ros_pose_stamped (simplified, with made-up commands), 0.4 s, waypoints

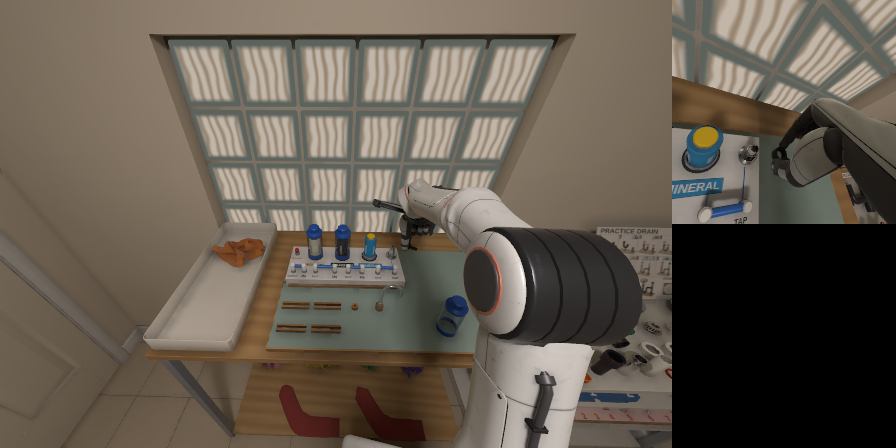R 730 45 136, 0 -1 -100, 95 -31 0, 10, tips 22 45 176, 22 90 178, 10 64 89, -15 61 80, -31 60 72. Base. Camera 28 174 697, 80 16 -58, 19 -98 0
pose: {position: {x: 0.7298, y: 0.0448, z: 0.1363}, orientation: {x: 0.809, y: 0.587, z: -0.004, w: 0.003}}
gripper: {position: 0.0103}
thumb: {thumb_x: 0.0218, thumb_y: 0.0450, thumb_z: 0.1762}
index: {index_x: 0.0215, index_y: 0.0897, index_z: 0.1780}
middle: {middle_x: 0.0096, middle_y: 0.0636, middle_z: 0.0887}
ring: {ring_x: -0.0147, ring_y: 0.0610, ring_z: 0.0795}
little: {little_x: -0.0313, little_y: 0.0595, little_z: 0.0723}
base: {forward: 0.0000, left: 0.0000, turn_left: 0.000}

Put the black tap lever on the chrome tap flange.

pose: {position: {x: 0.7335, y: 0.0731, z: 0.1418}, orientation: {x: 0.712, y: 0.702, z: 0.002, w: 0.003}}
gripper: {position: 0.0000}
thumb: {thumb_x: 0.0224, thumb_y: 0.0566, thumb_z: 0.1725}
index: {index_x: 0.0238, index_y: 0.0773, index_z: 0.1743}
middle: {middle_x: 0.0096, middle_y: 0.0637, middle_z: 0.0887}
ring: {ring_x: -0.0147, ring_y: 0.0608, ring_z: 0.0795}
little: {little_x: -0.0307, little_y: 0.0595, little_z: 0.0724}
base: {forward: 0.0000, left: -0.0001, turn_left: 0.000}
